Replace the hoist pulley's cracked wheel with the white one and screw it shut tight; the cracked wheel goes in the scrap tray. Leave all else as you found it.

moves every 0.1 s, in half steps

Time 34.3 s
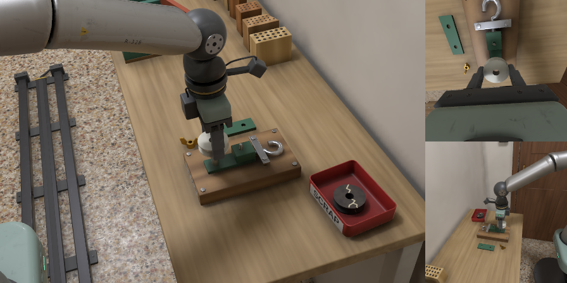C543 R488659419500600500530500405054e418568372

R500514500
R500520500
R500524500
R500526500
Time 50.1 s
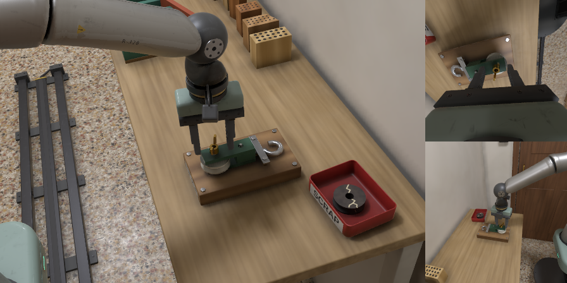C543 R488661419499600500401499484050e416568378

R510492494
R521484488
R515488510500490500500
R503496544500476500500
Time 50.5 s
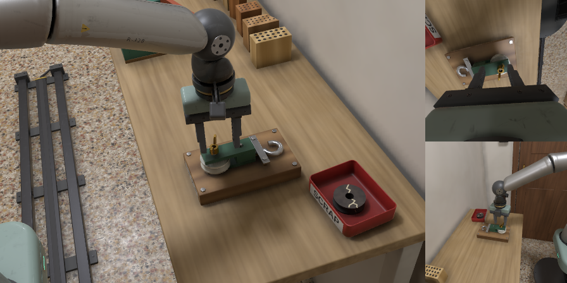C543 R491659418499600500401499484050e417569378

R507500555498468499500
R522500542500468500500
R533500519501468498500
R539502497501468498500
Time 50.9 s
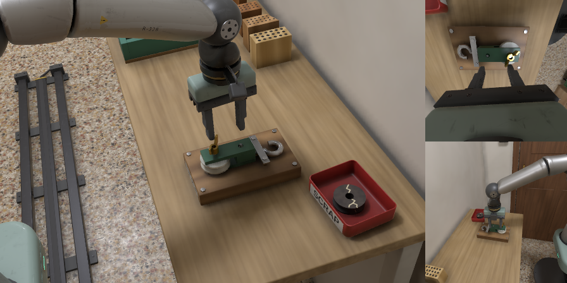C543 R495659428500600500409500458050e422572382

R534500477500470500500
R521500461500470500500
R498500459500468500500
R477500466500468500500
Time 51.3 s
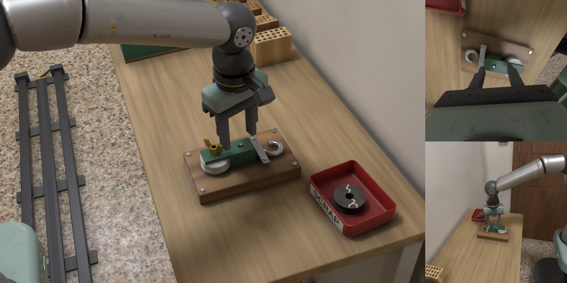C543 R499659421500600500421500438049e424572379

R460500487500468500500
R447500508500468500500
R447500530500468500500
R458500544500470500500
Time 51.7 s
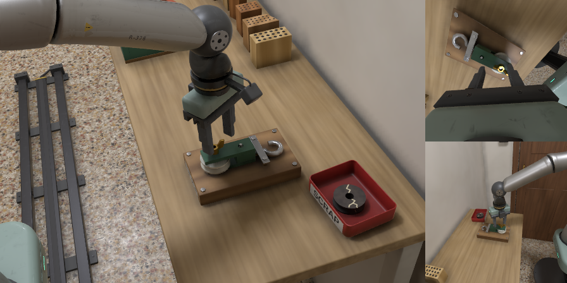C543 R489659422500600500439500421050e418569376

R482500549499470502500
R504500546499468502500
R525502530500468500500
R539502510501470498500
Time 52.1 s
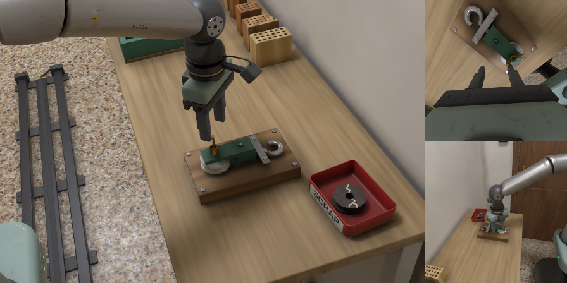C543 R488659430500600499457499410050e421571380

R543500490500470500500
R533500474500468500500
R510500461500468500500
R486500460500468500500
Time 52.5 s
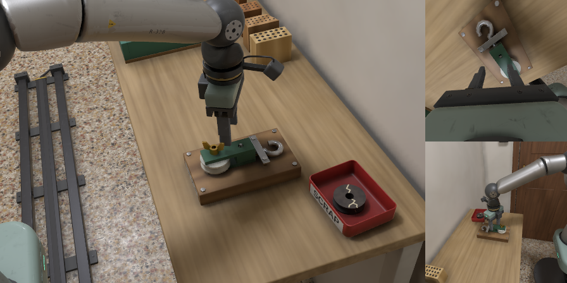C543 R495659426500600500482500402049e424572378

R464500469500468500500
R446500482500470500500
R439500501500470500500
R446500520500468500500
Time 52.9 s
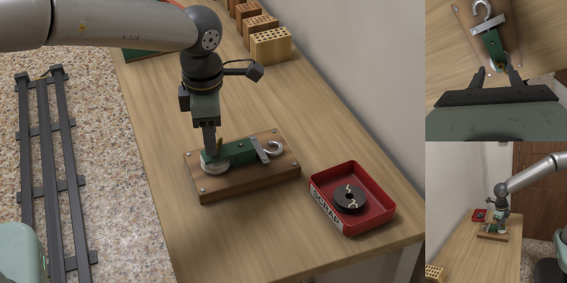C543 R486659422501600500506500400050e416568373

R465500534499468502500
R491500540499470502500
R515502537500470500500
R534500526500468500500
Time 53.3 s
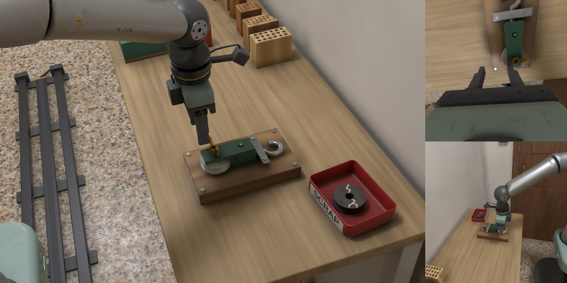C543 R483660430500600500530500405050e417569376

R541500507500468500500
R540502486500468500500
R521500466500468500500
R501500453500470500500
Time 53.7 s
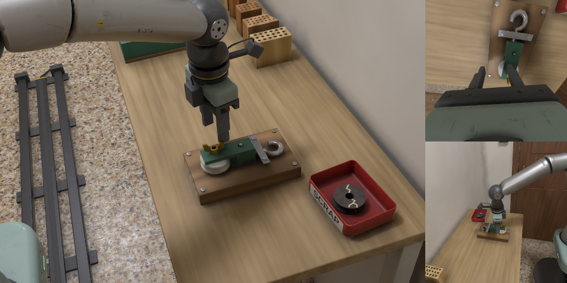C543 R490660428500600500552500415049e422571375

R476500450501470498500
R457500456500468500500
R448500474500468500500
R449500495500470500500
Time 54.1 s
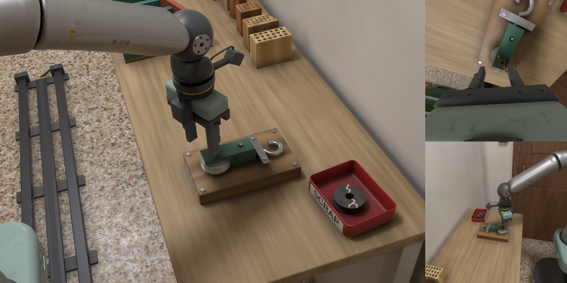C543 R482660419500600500571500430050e414567370

R463500517500470500500
R481500535499468502500
R504500542499468502500
R522500537500468500500
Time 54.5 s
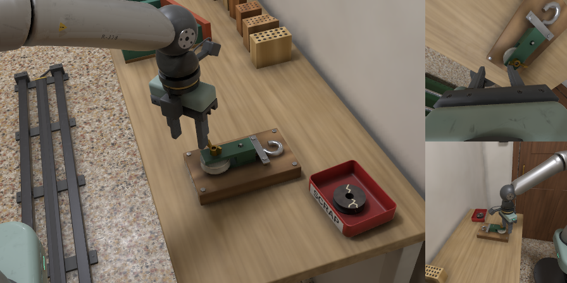C543 R477660424500600500584500446050e414567371

R534502521500468500500
R538502499500470500500
R534500472500470500500
R521500452501468498500
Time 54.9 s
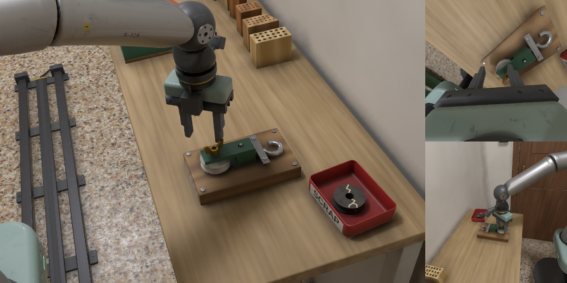C543 R484660426500600500595500468049e420569372

R502500441501468498500
R484500441500470500500
R499504475500480500500
R527508518
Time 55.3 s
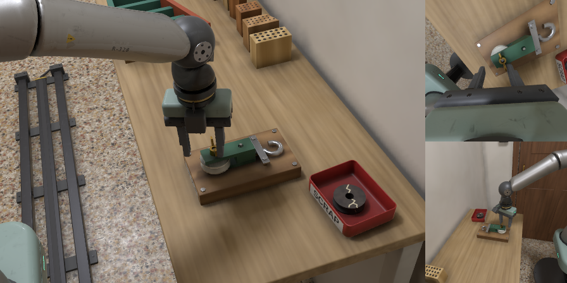C543 R485660415500600501600500491050e416567367

R531514528
R512512512
R502506501
hold
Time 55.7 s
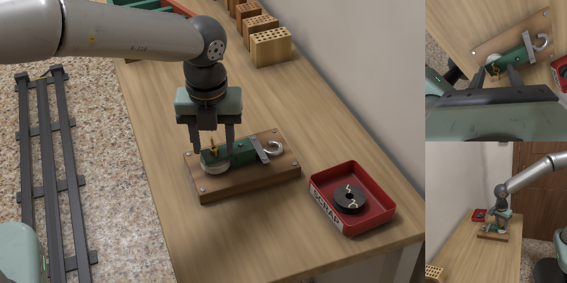C543 R488662419500600500600500492050e421569369

R500502500
hold
R500500500500500500460
R500500500500500500460
R500500500500500500460
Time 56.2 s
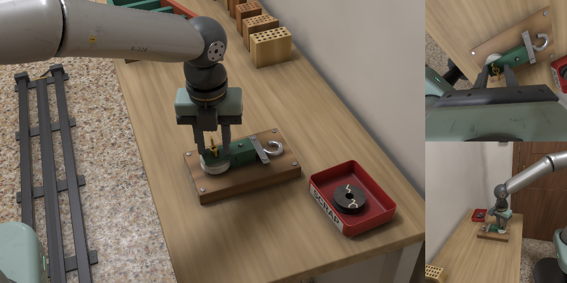C543 R488663419500600500600500492020e421569369

R500500500500500500480
R500500500500502500500
R500500500500526500500
R500500500500558500500
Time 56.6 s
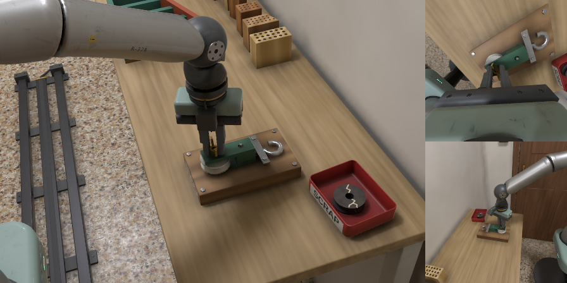C543 R488663419500600500599500484015e421569369

R500500500500574500500
R500500500500576500500
R500500500500576500500
R500500500500576500500
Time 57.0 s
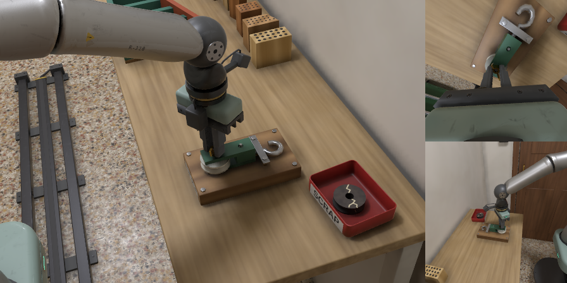C543 R488663419500600500574500433015e420569371

R500500500500570500500
R500500500500564500500
R500500500500560500500
R500500500500560500500
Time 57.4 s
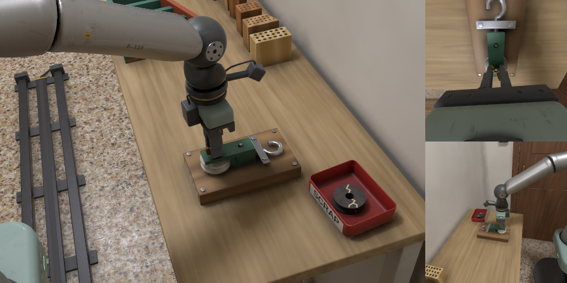C543 R488663419500600500533500406015e419569373

R500500500500560500500
R500500500500560500500
R500500500500560500500
R500500500500560500500
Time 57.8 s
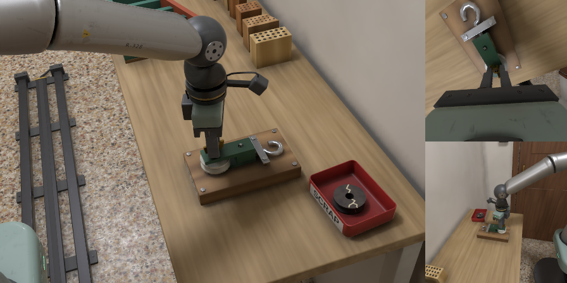C543 R488663419500600500489500401015e418569374

R500500500500562500500
R500500500500562500500
R500500500500550500500
R500500500500536500500
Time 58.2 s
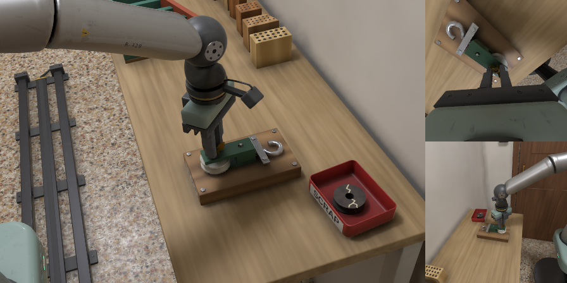C543 R488663419500600500452500412016e417569376

R500500500500496500500
hold
hold
hold
hold
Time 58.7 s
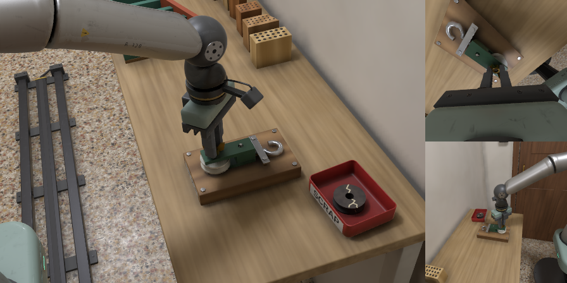C543 R488663419500600500454500411015e417569376

R500500500500500500525
R500496500
R500476500
R498450499500500500540
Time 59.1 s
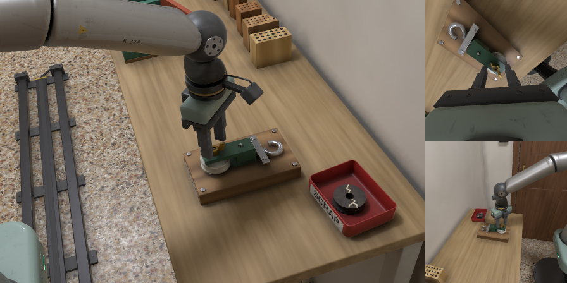C543 R488659419500600500454500411055e417568375

R491430496500500500540
R483420489500500500540
R468418480
R455420473
